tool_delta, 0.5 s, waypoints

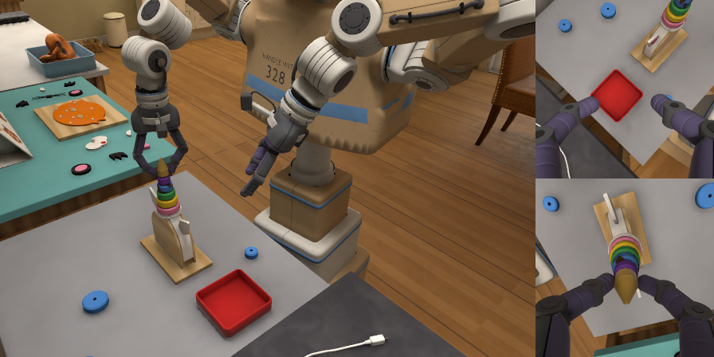R -216 458 734, 0 100 1, -94 0 -34, 19, tips 0 -17 146, 0 19 146. L -28 395 601, -50 87 5, 8 -1 100, 50, tips 0 34 146, 0 -33 147. Base. Camera 704, 1 55 84, 100 -1 0

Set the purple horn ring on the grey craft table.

R501500500500500572522t500487500i500510500 L500500500500500500501t500500500i500500500 B500500500
